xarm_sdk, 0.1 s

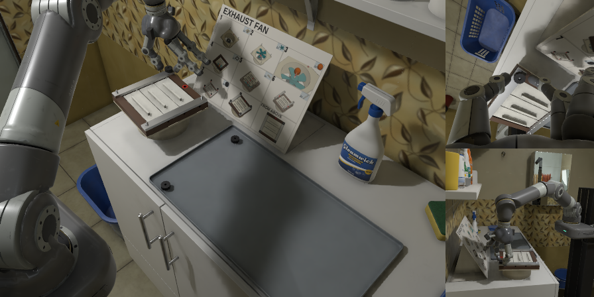R 706 360 127, 2 -7 -100, 34 -94 7, 35, tips 0 -30 176, 30 123 158, 0 28 178, -30 122 159. Camera 26 -464 809, 53 47 -71, 65 -76 -2
arm.set_servo_cartesian([705.8, 360.3, 127.3, 176.0, 0.1, 20.2])
arm.set_gripper_position(195)
arm.move_thumb(0.0, -30.4, 175.6)
arm.move_index(30.3, 123.4, 158.2)
arm.move_middle(0.0, 27.9, 178.3)
arm.move_ring(-30.3, 122.3, 159.2)

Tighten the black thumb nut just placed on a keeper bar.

arm.set_servo_cartesian([704.9, 360.5, 128.1, 176.0, 0.1, 23.2])
arm.set_gripper_position(193)
arm.move_thumb(0.0, -29.8, 175.5)
arm.move_index(30.3, 124.9, 157.5)
arm.move_middle(0.0, 28.2, 177.5)
arm.move_ring(-30.3, 124.9, 156.7)
